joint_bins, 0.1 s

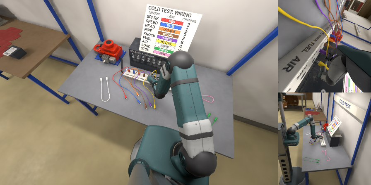R joints -30 61 115 -70 -77, 587 272 82, 92 -14 -36, 15 99 0, 2, tips 19 34 107, 20 56 108, 6 46 62. Torso joints 747. Base. Head 21 61. Camera 1 196 840, 45 17 -88, 35 -94 0

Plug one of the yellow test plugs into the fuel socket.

128 129 127 128 128 0 128 128 128 128 128 128 128 128 128 128 128 128 128 128 128
